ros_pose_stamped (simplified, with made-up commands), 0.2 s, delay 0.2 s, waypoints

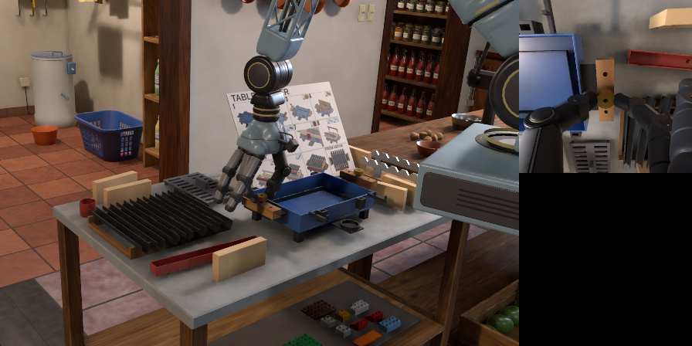R 581 31 109, 0 0 -100, 35 94 0, 20, tips 0 -23 175, 30 108 170, 0 21 177, -30 98 175. Base. Camera -73 1109 599, 49 -80 -33, -84 -54 5
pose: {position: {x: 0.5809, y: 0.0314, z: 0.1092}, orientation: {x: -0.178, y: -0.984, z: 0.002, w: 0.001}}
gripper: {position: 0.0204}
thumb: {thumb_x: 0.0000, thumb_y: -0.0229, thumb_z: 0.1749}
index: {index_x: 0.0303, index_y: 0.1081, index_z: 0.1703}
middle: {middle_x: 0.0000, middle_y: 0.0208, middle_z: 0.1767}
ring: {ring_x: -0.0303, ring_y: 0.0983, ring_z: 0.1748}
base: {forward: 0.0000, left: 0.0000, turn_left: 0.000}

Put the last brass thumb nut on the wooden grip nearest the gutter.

pose: {position: {x: 0.5802, y: 0.0311, z: 0.1080}, orientation: {x: -0.585, y: -0.811, z: 0.007, w: -0.003}}
gripper: {position: 0.0054}
thumb: {thumb_x: 0.0000, thumb_y: -0.0028, thumb_z: 0.1669}
index: {index_x: 0.0303, index_y: 0.1082, index_z: 0.1702}
middle: {middle_x: 0.0000, middle_y: -0.0106, middle_z: 0.1620}
ring: {ring_x: -0.0303, ring_y: 0.0962, ring_z: 0.1756}
base: {forward: 0.0000, left: 0.0000, turn_left: -0.001}
